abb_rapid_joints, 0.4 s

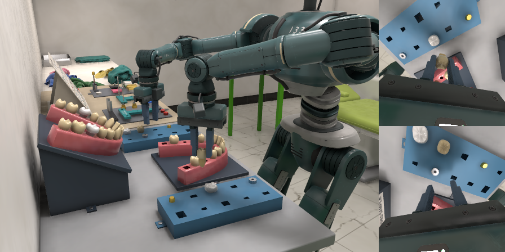R joints 79 42 -83 91 -98 90 -76, 502 -207 104, 0 0 -100, -83 -56 0, 38. L joints 103 39 -111 97 -81 77 -77, 482 182 131, 0 0 -100, 75 -66 0, 25. Torso joints 431. Base. Camera 799 886 469, -35 -88 -33, -92 38 -2
T_ROB_R: MoveAbsJ [79.5,41.8,-82.8,91.2,-97.6,90.2,-75.5], vmax, fine, tool0;
T_ROB_R: g_MoveTo 37.7;
T_ROB_L: MoveAbsJ [103.1,39.1,-110.8,96.8,-81.1,76.7,-76.6], vmax, fine, tool0;
T_ROB_L: g_MoveTo 25.2;
Set_torso [430.9];
Set_base [0.0,0.0,0.0];

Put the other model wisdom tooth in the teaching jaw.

T_ROB_R: MoveAbsJ [78.6,46.4,-81.4,85.7,-98.0,89.4,-62.3], vmax, fine, tool0;
T_ROB_L: MoveAbsJ [100.5,28.8,-107.6,91.5,-81.0,77.3,-94.5], vmax, fine, tool0;
T_ROB_L: g_MoveTo 19.7;
